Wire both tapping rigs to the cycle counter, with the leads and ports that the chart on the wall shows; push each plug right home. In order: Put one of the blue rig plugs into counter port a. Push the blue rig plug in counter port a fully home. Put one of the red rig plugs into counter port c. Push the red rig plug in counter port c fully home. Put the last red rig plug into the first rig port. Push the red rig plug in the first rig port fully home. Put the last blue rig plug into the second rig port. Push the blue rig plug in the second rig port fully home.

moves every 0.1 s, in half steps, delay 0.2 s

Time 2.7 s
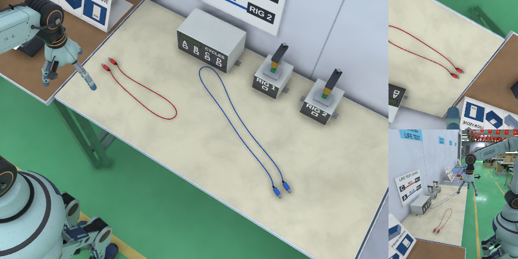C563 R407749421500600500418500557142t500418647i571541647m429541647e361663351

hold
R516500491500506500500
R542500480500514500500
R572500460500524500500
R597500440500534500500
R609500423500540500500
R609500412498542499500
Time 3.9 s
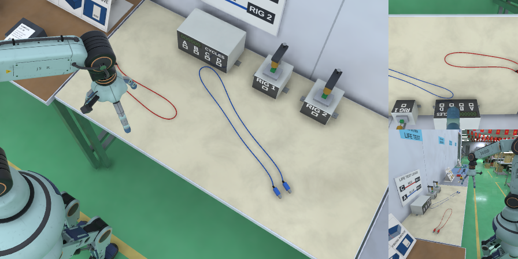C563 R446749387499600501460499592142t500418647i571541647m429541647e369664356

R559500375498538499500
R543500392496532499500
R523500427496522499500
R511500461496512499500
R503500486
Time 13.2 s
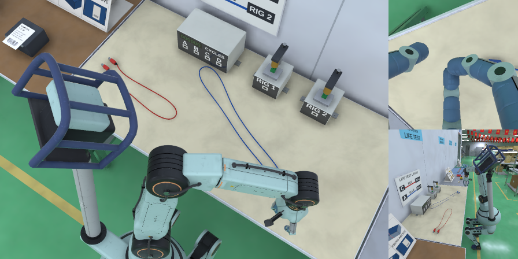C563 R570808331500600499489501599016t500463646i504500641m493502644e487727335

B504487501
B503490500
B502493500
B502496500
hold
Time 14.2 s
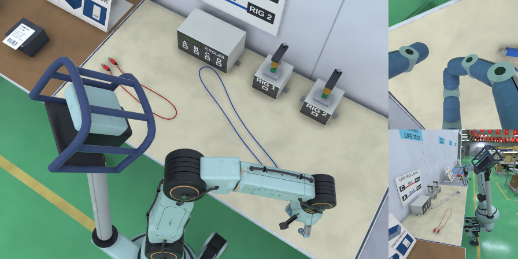C563 R578808329500600499488501599016t500463646i504500641m493502644e494727333

E526500
E558500
E588500
E603500
E596500
E569500
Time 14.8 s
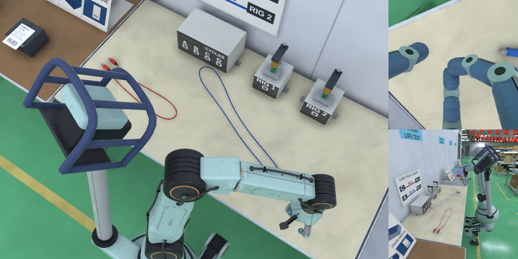C563 R578808329500600499488501599016t500463646i504500641m493502644e494727333

hold
hold
hold
hold
hold
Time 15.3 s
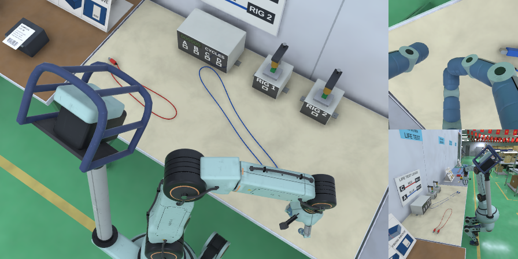C563 R578808329500600499488501599016t500463646i504500641m493502644e494727333

hold
R500500503500502500500
R498504514497508500500
R495510528492518499500
R493514542487530495500
R491516550483538493500
R489516551483542493500
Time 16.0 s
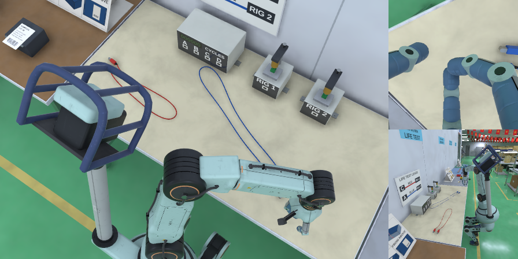C563 R578809333500600495498505600016t500463646i504500641m493502644e493727334

R490518548482544491500
R490516546482544488500
R490516546484544487500
R492516545483544485500
R492516545483546483500
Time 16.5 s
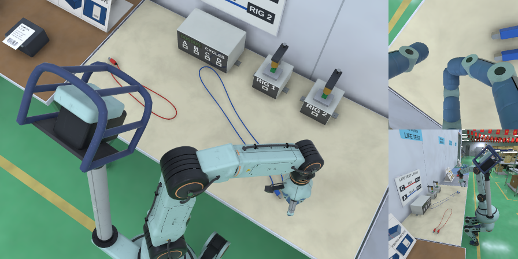C563 R575814346504597477537520591016t500463646i504500641m493502644e494728336

R490518546482546481500
R489520547482544478500
R489524551483546475500
R491528553483544475500
R491534543486534480500
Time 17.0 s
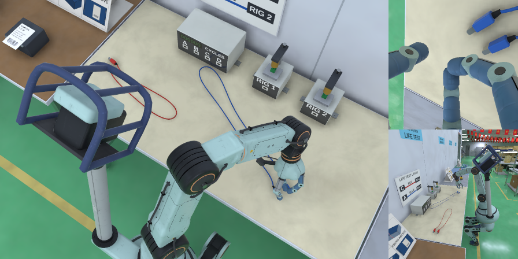C563 R573818358507590458574523563016t500463646i504500641m493502644e501731342

R493538532491526484500
R496534515496514491500
R499526506
R500516500
hold
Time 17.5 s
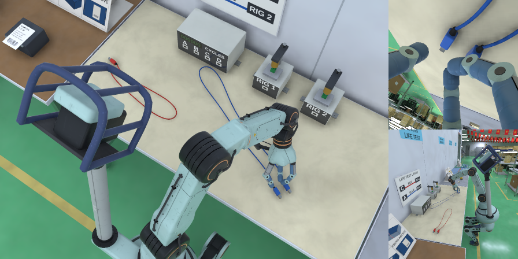C563 R571827366509585447590516541016t500463646i504500641m493502644e506736349

hold
hold
R501506492
R503514483
R501526484
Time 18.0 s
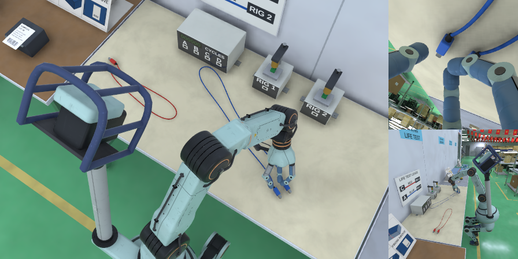C563 R571829365509585448590516541016t500463646i504500641m493502644e507736349

R500534490
R501530494
R502518499
R500508500
hold
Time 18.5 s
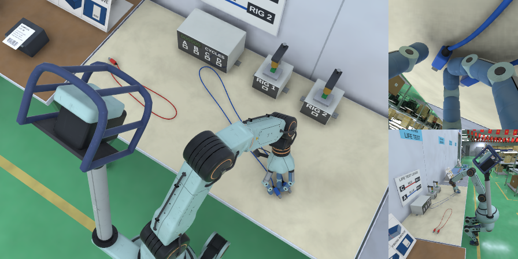C563 R572836363509585448590516541016t500463646i504500641m493502644e508737350

hold
Rt500510500
Rt500507504
Rt500507504
Rt500510502
Rt500515499
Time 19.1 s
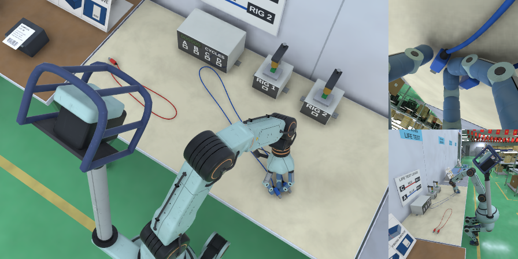C563 R572836363509585448590516541012t500469649i504500641m493502644e508737350

R500502500t500517497
Rt500519495
Rt500518494
Ri493495495m507497496
hold
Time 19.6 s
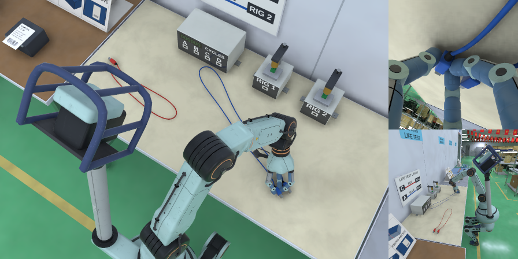C563 R572835363508585448590516541007t500480651i503504642m492504645e508737350

hold
R500476503500500500500
R494450509502500503500
R473444541512492511500
R450458576523484523500
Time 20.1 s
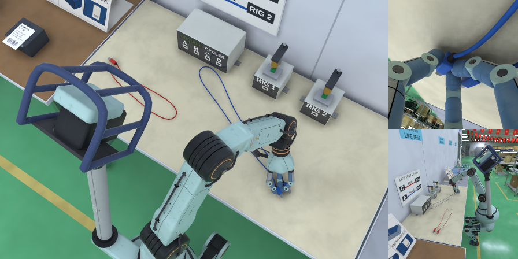C563 R571832363508585448590517541007t500481650i503505642m492506646e507735349

R440474596531478530500
R437486602537474533500
R436492601544470532500
R434492602549468532500
R436492601552466529500
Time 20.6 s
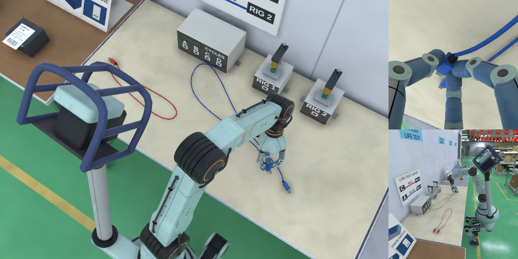C563 R557824386495596472575522562007t500482650i503505642m492506646e502733347

R438494599558464528500
R439496598560464524500
R441496594563464520500
R441496594564466514500
R444496590566470510500
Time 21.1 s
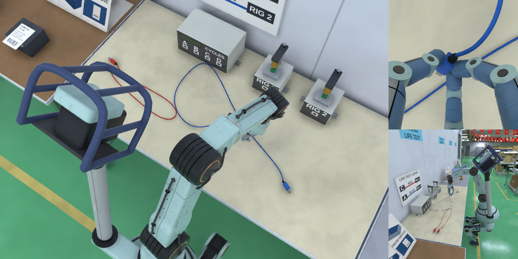C563 R540822414474595515546499589007t500482650i503505642m492506646e500732346

R444498588565472506500
R446498584563474503500
R448498583560478499500
R451500580557482497500
R452500578555486496500
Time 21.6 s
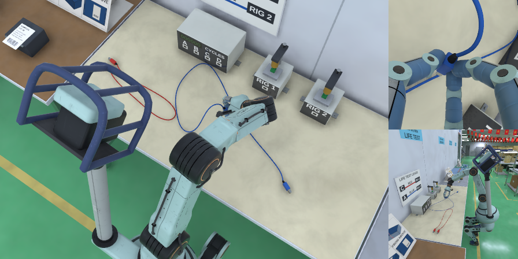C563 R524821439459573555523450583007t500482650i503505642m492506646e500733348

R448502580554488494500
R446500584553492492500
R446502587553494492500
R443502593554494489500
R442504599551496489500
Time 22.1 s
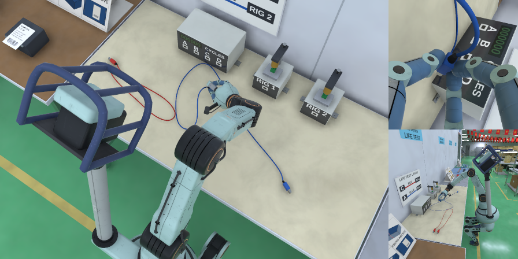C563 R510819462454542578510415552007t500482650i503505642m492506646e503739358

R450510589540500491500
R464514571528502495500
R480514548515502497500
R491512528
R498508514
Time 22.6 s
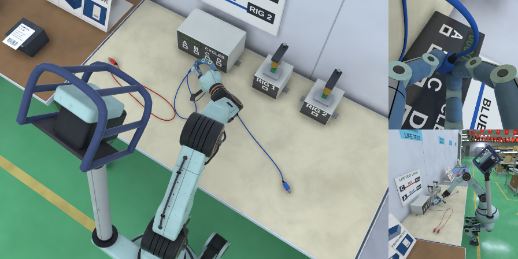C563 R498820485454516587501402519007t500482650i503505642m492506646e504750373

hold
hold
hold
R489504508
R474506515
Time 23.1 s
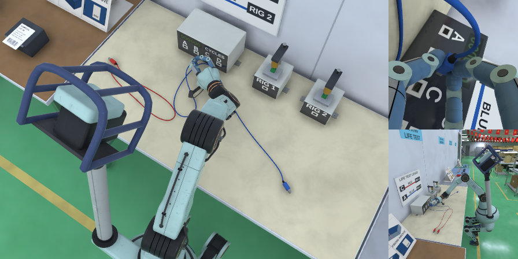C563 R498822487455516588501402518007t500482650i503505642m492506646e504751375

R458510524
R448514531502500499500
R446516535500500497500
R451514534
R465510530
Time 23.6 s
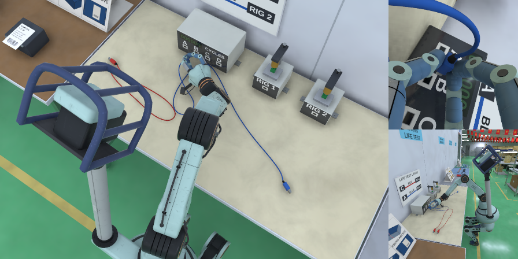C563 R487824495455516588500402518007t500482650i503505642m492506646e500754379

R481506528
R495504521
R502500513
R503500505
hold
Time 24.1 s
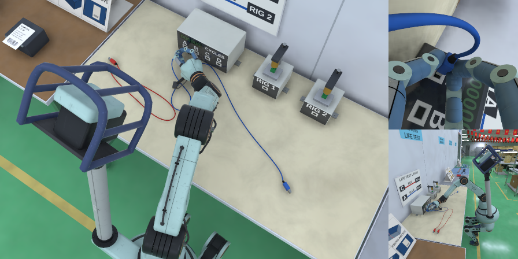C563 R482826501455516588500402518007t500482650i503505642m492506646e498757383

hold
hold
R501500502499500498500
R503500505
R503500505500500497500
R503500505
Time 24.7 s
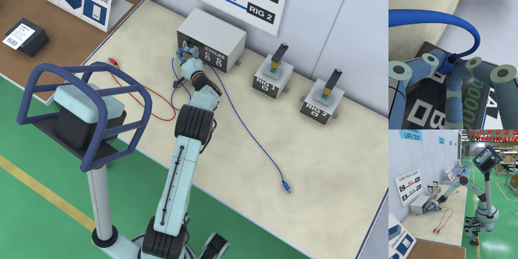C563 R482826502455517588499402518007t500482650i503505642m492506646e498758383

R505500507500500500500
R505500507
R502500506498502501500
R501500504497504502500
R502500503497504502500
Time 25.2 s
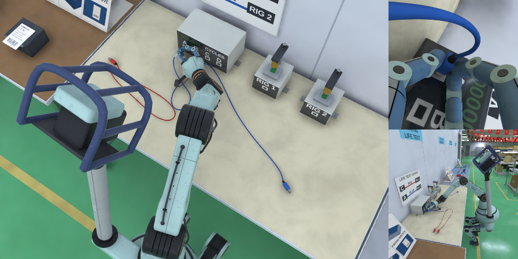C563 R483826503455517588499402519007t500482650i503505642m492506646e498758384

R503502505497504502500
R503502505497504502500
R505502507
R506502508498502501500
R506502508
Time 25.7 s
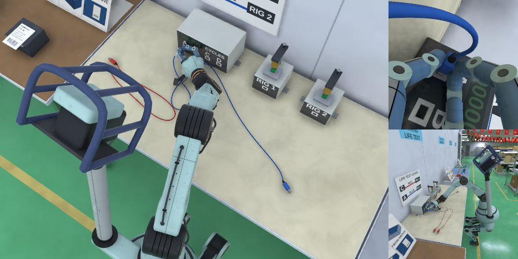C563 R484826504458518589502402521007t500482650i504505642m492506645e498758384

R503500508496504501500
R501498504493506500500
R498496504489508498500
R497496502486508498500
R498496501490506500500
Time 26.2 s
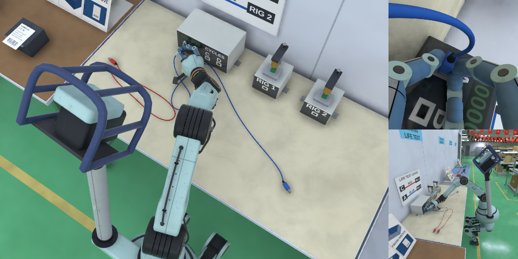C563 R484826505461523589503404526007t500482650i504505642m493506645e497756383

R500498500496502501500
hold
hold
Rt500504497i510503505m496500501
Rt500497497
Rt500493497
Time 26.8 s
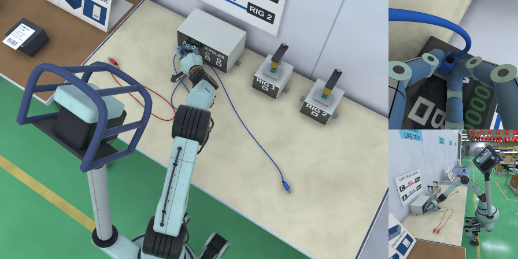C563 R484826505463527589503405531007t500481650i504505642m492506645e496755382

Rt500493497i505501502m494500502
Rt500488500m491501503
Rt500496502i501500500m489502503
Rt500501503m488503504
Rt500505502i499500500m488504503
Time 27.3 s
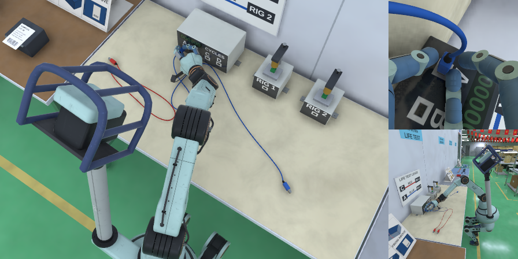C563 R484826504463527589503405531023t500469647i514508647m489506646e496755382

hold
Rt500502500
Rm491504503
hold
Rm492504503
R500500500503494491500m493503503
R497498495504486478500m494503503
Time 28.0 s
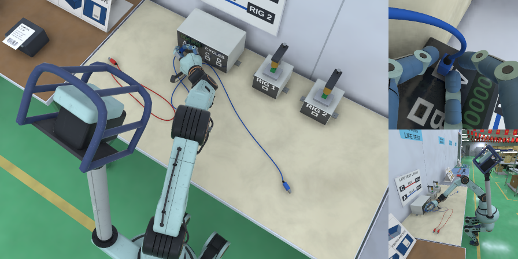C563 R483826504463527589503405531021t500474650i513508647m488507647e496755382

R493498490506478464500m496503502
R491502487509472457500m501501499
R491504487509472457500t500503499m504498498
R493504490507476461500t500505498m504498498
R495502493505484472500t500505498m503498499
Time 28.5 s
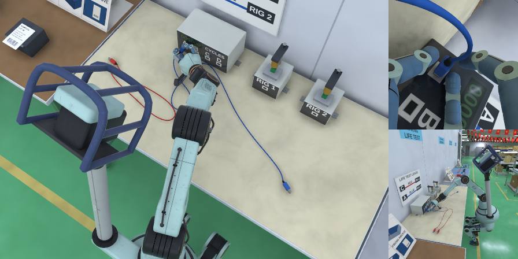C563 R481826502457534584472407523024t500474650i513508647m484509648e496754381

R497502495503490483500t500504498m502499499
hold
hold
hold
Rt500516496i486492492m513492492
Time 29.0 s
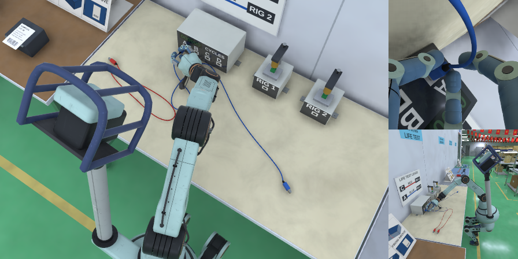C563 R480827500455539580453413516017t500480647i513508647m488507647e496753380

hold
Rt500516495i488493493m513492492
Rt500517493m512491491
R498500501t500518492m511490491
hold
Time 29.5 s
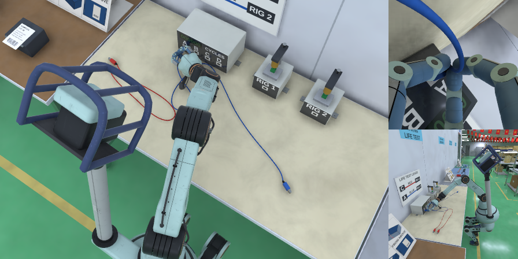C563 R480827500455539580453413516001t500489647i506505643m495505643e496753380

hold
hold
Rm511489490
hold
hold
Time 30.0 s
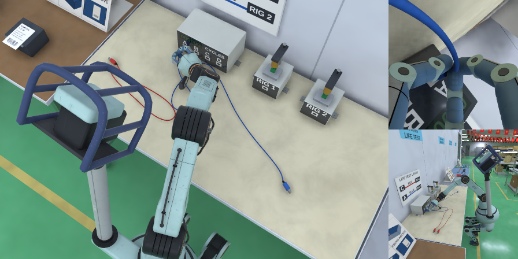C563 R480827500455539580453413516001t500490647i506506644m495505643e496753380

R502502499
R504502499
R505502504
R505500507
R507500510
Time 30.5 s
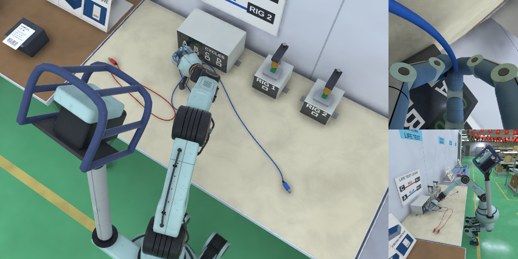C563 R480828500454539580453413516001t500490647i506506644m495506643e496753380

R509500513
R510500515
R510500515
R511500516
R514500520
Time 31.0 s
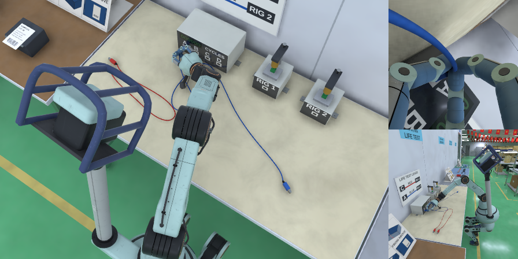C563 R481828501454539580453413516001t500491647i507506644m496506643e497755381

R515498521
R514498520
hold
R511498516
R507498510
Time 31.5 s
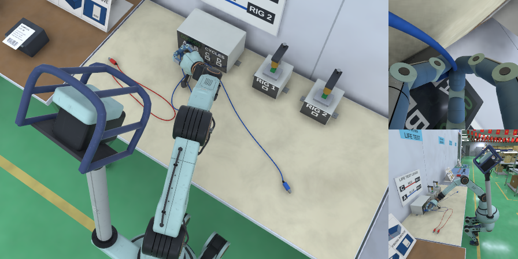C563 R482828502454540579453413516002t500491647i508506644m497507642e497756382

R502498503
R499498498
R498496497
hold
hold
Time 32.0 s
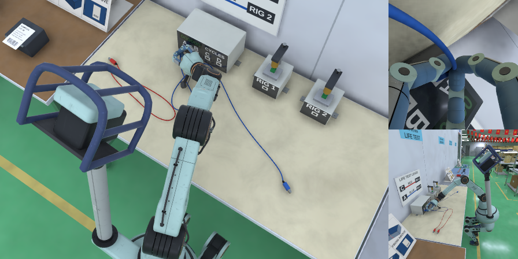C563 R482828502455539580453413516001t500490647i508505644m497506642e497754381

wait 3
R499498498
hold
hold
Rt500500497i506503502m491501504
Rt500492498m490502504
Rt500492498i505502502m491502504
